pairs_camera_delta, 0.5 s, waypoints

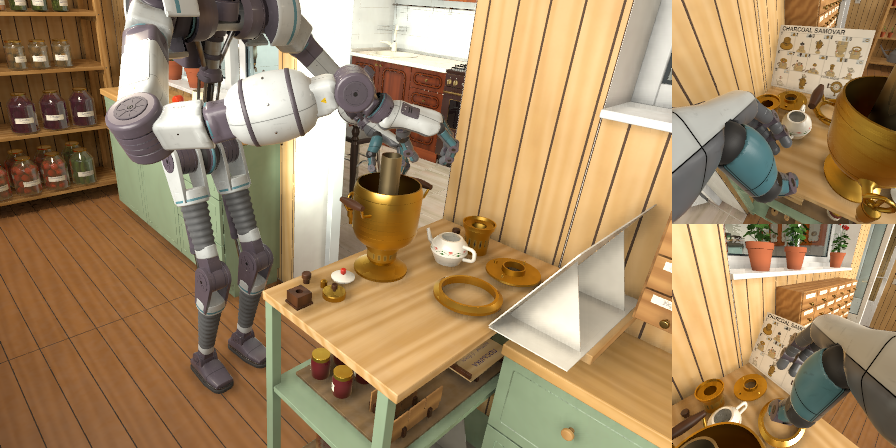R 211 -158 1140, 30 59 75, 93 2 -38, 47, tips 21 24 153, 34 92 155, 9 92 155. L 146 -145 1488, -13 99 -7, -98 -12 13, 38, tips 21 -29 153, 34 -87 154, 9 -87 154. Base. Camera 708, 5 -90 -43

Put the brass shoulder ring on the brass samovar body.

R: position x=+38 y=+174 z=+51 rotation rx=-13.6 ry=-15.7 rz=-7.0 grip=+1 thumb thumb_x=+0 thumb_y=+0 thumb_z=+0 index index_x=+0 index_y=+0 index_z=+0 middle middle_x=+0 middle_y=+1 middle_z=+0 | L: position x=+0 y=+0 z=+0 rotation rx=-0.1 ry=+0.0 rz=+0.1 grip=-1 thumb thumb_x=+0 thumb_y=+0 thumb_z=+0 index index_x=+0 index_y=+0 index_z=+1 middle middle_x=+0 middle_y=+0 middle_z=+0 | base forward=+0 left=+0 turn_left=+0.0
